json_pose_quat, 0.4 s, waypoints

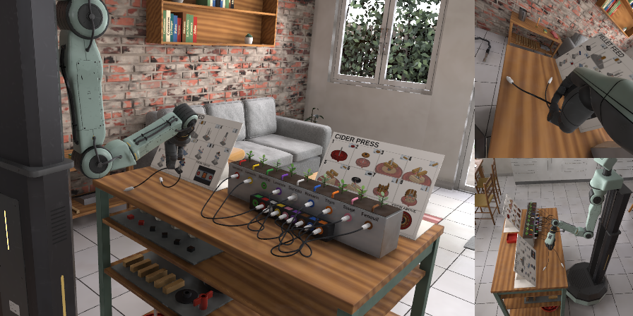R 461 11 961, -4 6 -100, 69 73 1, 0, tips 22 48 130, 25 63 131, 8 54 76, -13 52 68. Base. Camera -738 -1023 1468, 82 50 -28, 54 -84 5
{"arm": {"position": [0.461, 0.011, 0.961], "rotation": [0.031, -0.370, -0.928, -0.018], "gripper": 0.000, "thumb": [0.022, 0.048, 0.130], "index": [0.025, 0.063, 0.131], "middle": [0.008, 0.054, 0.076], "ring": [-0.013, 0.052, 0.068]}, "base": [0.000, 0.000, 0.000]}

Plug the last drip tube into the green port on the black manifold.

{"arm": {"position": [0.421, -0.032, 0.893], "rotation": [0.031, -0.370, -0.928, -0.014], "thumb": [0.025, 0.068, 0.117], "index": [0.029, 0.045, 0.119]}}
